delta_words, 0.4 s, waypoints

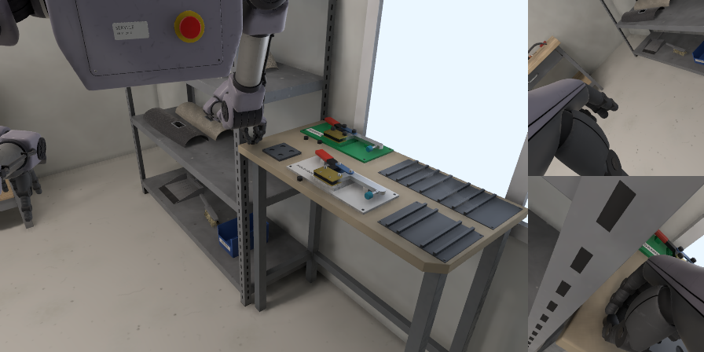R -43 611 1359, 0 100 0, 81 0 59, 10, tips 14 33 124, 21 57 125, 5 57 125, -11 40 62, -27 38 56. L -541 512 787, 0 100 0, 36 0 -93, 96, tips 15 12 123, 26 -105 124, 5 -106 125, -16 -106 122, -40 -102 103. Base. Camera 628, 0 49 87, 100 0 0

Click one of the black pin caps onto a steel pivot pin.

R right 21 up 43 near 36 tipaway 1 tipright 1 close 10t502521493i499489496m500491496r500501496l500501497 L right 0 B500500500
